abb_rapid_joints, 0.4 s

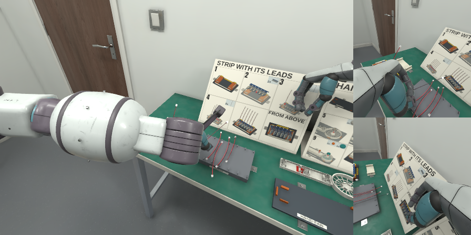R joints 91 59 -39 93 84 -84 13, 764 -380 197, -23 20 -95, 94 31 -17, 14, tips 21 40 153, 30 75 154, 6 75 154. L joints 115 36 -96 131 34 -85 151, 652 -47 108, 29 -57 -77, -79 -59 14, 0, tips 24 -50 132, 28 -66 134, 9 -54 84. Torso joints 367. Base. Camera 242 9 530, 79 8 -61, 10 -100 0
T_ROB_R: MoveAbsJ [90.7,59.4,-39.3,93.1,84.2,-84.0,12.9], vmax, fine, tool0;
T_ROB_R: g_MoveTo 14.5;
T_ROB_R: Set_thumb [21.4,40.2,153.5];
T_ROB_R: Set_index [29.8,75.0,154.2];
T_ROB_R: Set_middle [5.9,75.1,154.3];
T_ROB_L: MoveAbsJ [115.2,36.1,-95.6,130.5,34.1,-85.4,151.1], vmax, fine, tool0;
T_ROB_L: g_MoveTo 0.0;
T_ROB_L: Set_thumb [24.2,-50.3,132.2];
T_ROB_L: Set_index [27.9,-65.5,134.1];
T_ROB_L: Set_middle [8.9,-54.2,84.0];
Set_torso [367.4];
Set_base [0.0,0.0,0.0];

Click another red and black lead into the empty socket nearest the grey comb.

T_ROB_R: MoveAbsJ [90.8,59.3,-39.3,93.0,84.2,-84.1,12.9], vmax, fine, tool0;
T_ROB_R: g_MoveTo 14.2;
T_ROB_R: Set_thumb [21.6,40.2,153.5];
T_ROB_R: Set_index [29.7,75.9,154.6];
T_ROB_R: Set_middle [5.9,74.7,154.6];
T_ROB_L: MoveAbsJ [106.2,56.9,-94.0,135.8,14.6,-57.6,156.4], vmax, fine, tool0;
T_ROB_L: Set_thumb [24.4,-52.1,131.3];
T_ROB_L: Set_index [27.9,-63.6,134.1];
T_ROB_L: Set_middle [8.9,-54.2,84.9];
Set_base [0.1,0.0,0.0];
